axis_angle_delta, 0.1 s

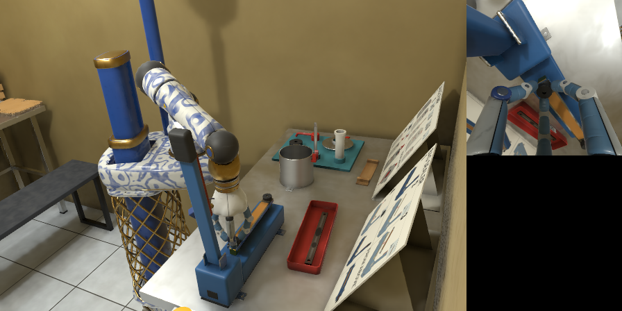R 299 -509 905, 0 0 -100, -15 99 0, 26, tips 0 -21 147, 19 11 147, -18 10 147. Base. Camera 476 -1286 1533, -17 88 -45, 98 15 -10

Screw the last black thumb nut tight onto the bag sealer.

position: 0.0 0.0 0.0; rotation: -0.26 0.09 0.96 1.5; gripper: 0.8; thumb: 0.0 0.7 -0.3; index: -0.8 -0.5 -0.4; middle: 1.0 -0.6 -0.5
base: 0.0 0.0 0.0
